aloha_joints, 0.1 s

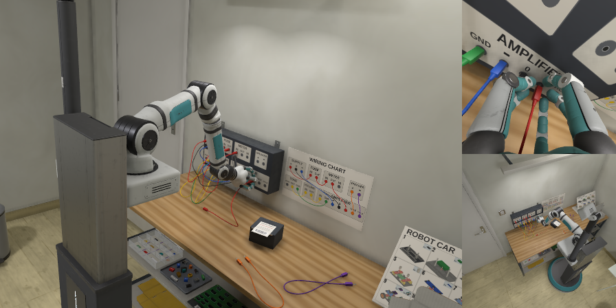R joints -13 69 91 18 -46 102, 793 115 929, 91 -2 -42, -15 -94 -29, 30, tips 0 -22 146, 22 -7 147, 13 18 147, -6 24 144, -19 -15 144. Torso joints 844. Base. Camera -550 -998 1688, 68 65 -34, 71 -70 9
[-0.229, 1.198, 1.596, 0.312, -0.803, 1.783, 0.19, 0.000, -0.022, 0.146, 0.022, -0.007, 0.147, 0.013, 0.018, 0.147, -0.006, 0.024, 0.144, -0.019, -0.015, 0.144, 0.844, 0.000, 0.000, 0.000]

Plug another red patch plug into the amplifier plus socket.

[-0.231, 1.226, 1.603, 0.291, -0.897, 1.793, 0.19, 0.000, -0.022, 0.147, 0.025, -0.007, 0.148, 0.014, 0.019, 0.147, -0.006, 0.024, 0.144, -0.019, -0.015, 0.144, 0.844, 0.000, 0.000, 0.000]
